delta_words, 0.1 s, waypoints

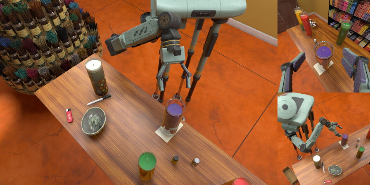R 133 574 420, 9 62 -78, -99 0 -11, 94. Camera 840, -1 82 57, 100 1 0

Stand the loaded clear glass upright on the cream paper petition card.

done
